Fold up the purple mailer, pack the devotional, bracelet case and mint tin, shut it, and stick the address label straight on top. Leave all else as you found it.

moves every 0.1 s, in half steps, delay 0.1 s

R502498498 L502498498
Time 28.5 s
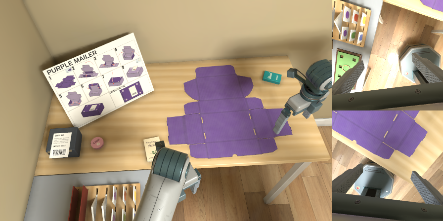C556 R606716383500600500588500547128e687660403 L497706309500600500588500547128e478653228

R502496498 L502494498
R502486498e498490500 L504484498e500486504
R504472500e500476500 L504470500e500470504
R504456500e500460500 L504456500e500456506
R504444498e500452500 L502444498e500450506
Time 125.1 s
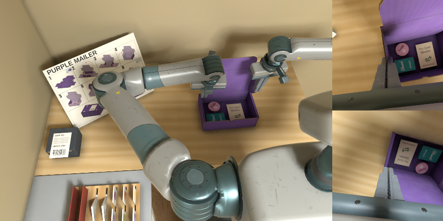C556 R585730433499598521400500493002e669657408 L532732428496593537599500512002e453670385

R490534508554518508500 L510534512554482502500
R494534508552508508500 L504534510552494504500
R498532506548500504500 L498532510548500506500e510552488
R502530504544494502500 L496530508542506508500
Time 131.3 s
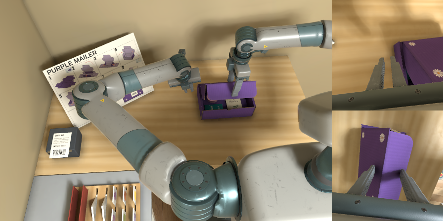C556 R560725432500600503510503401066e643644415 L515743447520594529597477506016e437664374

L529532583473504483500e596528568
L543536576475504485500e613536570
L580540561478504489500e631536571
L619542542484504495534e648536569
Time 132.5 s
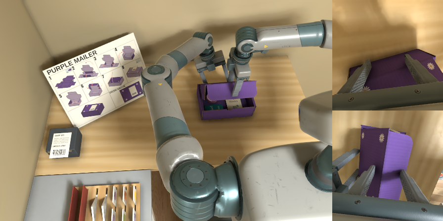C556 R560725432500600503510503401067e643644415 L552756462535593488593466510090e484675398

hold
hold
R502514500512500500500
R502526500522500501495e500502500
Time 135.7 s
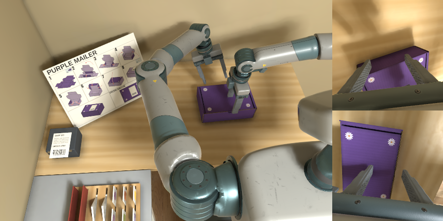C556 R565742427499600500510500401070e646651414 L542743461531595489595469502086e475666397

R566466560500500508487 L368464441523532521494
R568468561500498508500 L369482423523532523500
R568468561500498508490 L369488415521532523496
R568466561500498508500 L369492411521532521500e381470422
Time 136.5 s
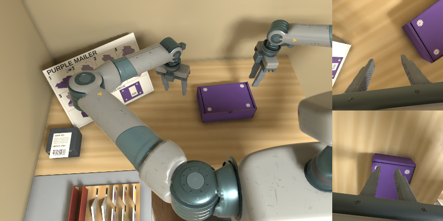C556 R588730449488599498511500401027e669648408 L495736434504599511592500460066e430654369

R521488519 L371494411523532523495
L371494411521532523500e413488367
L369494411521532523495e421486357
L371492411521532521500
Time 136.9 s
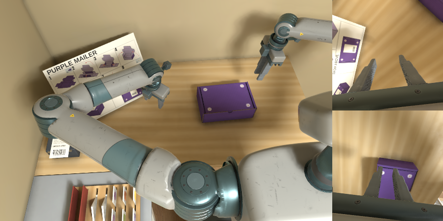C556 R591729452486599498511500401027e671648407 L474736421496597524582517446056e417653351

L371492411523532521495
L371494413523532521500
L369498415523532523500
L369502417523532523500
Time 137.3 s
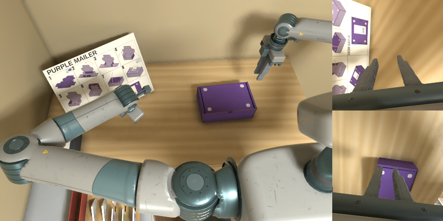C556 R591729452486599498511500401027e671648407 L447735403489590542564538433051e404652310

L369504419523530523497
L369504419523530523500
L369504419523532523500
L367506417523532523500
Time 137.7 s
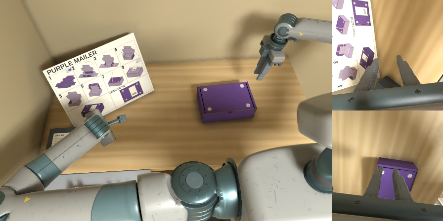C556 R591729452486599498511500401027e671648407 L423736389487582556544556429048e405649276

L367506417523532521500e535466373
L367506419525532521500
L369504421525532521497
L367506419525532523500
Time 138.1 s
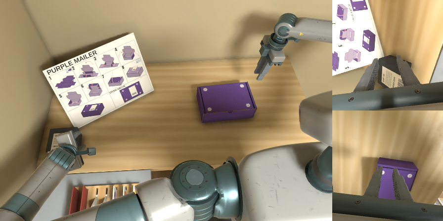C556 R591729451486599498511500401027e671647407 L399738374490571570522570432045e411641257

L375500425523530521500
L416498447517520515500
L463496475
hold
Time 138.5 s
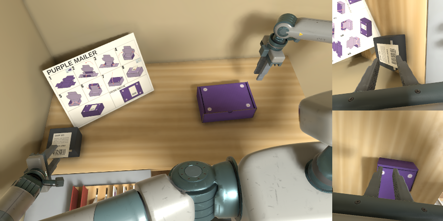C556 R591729452487599498511500401027e671647407 L381739364494562579505579439045e411635258

L502494500500500502500
hold
hold
hold
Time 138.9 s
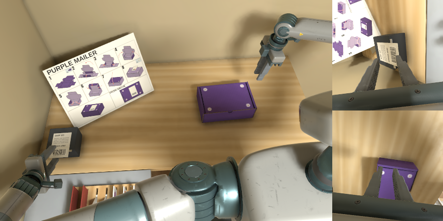C556 R591729452486599498511500401027e671647407 L381738364494562579505579439045e411635258

L504524500
L504546502
L504550512
L501534520
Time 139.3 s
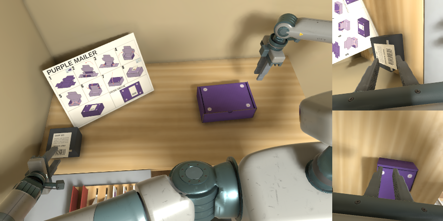C556 R591729452487599498511500401027e671647407 L382745365494561579505579439045e410640259

L501518522
L501506518500500500485
L501494514
L502490508500500500466
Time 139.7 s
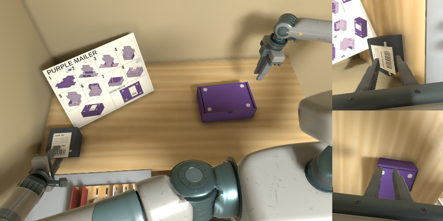C556 R591729452487599498511500401027e671647407 L381747368494562579505579439031e409643262

L502488508
L500494508
L500494502
hold
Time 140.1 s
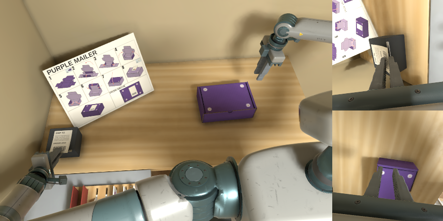C556 R591729452487599498511500401027e671647407 L381746370494562579505579439009e408642263

hold
L502496496500500500491
hold
hold
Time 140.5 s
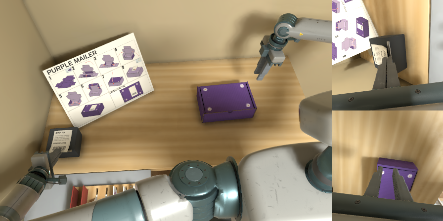C556 R591729452487599498511500401027e671647407 L381745370494561579505579439000e409642263

hold
L502502496
L502492496
L502474494
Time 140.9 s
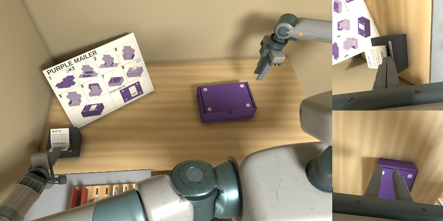C556 R591729452487599498511500401027e671647407 L381745370494561579505579439000e409642263

L502448490
L504426488
L505420486
L504428490
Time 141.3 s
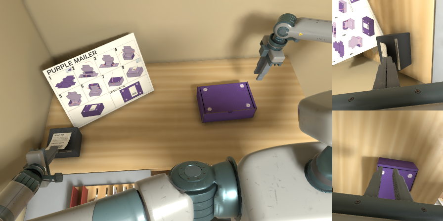C556 R591729452487599498511500401027e671647407 L381734368494562578505579438000e410632261

L502452494
hold
hold
hold
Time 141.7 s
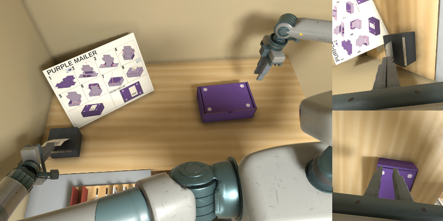C556 R591729452487599498511500401027e671647407 L381728368494562578505579438000e412627260

hold
hold
hold
L504498498
L504498496
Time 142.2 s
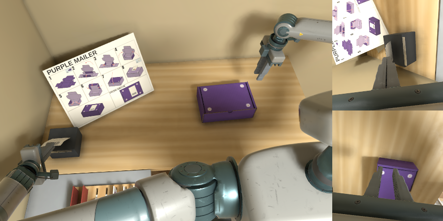C556 R591729452487599498511500401027e671647407 L381728368494562579505579439000e412627260

hold
hold
hold
L545492532
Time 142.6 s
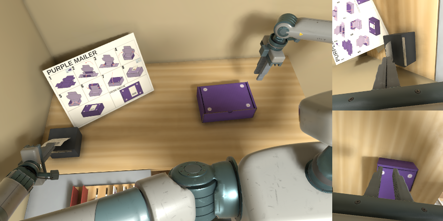C556 R591729452487599498511500401027e671647407 L382728368494562579505579439000e412627260

L588488565498498500500
L621486591
L627484595496498500500
L627484595
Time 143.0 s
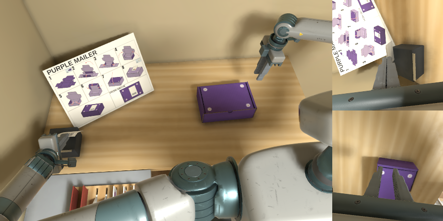C556 R591729452487599498511500401027e671647407 L399727381493563578506578437000e410636259

L625486595496500500500
L623490595
L623492595496500500500
L623494597
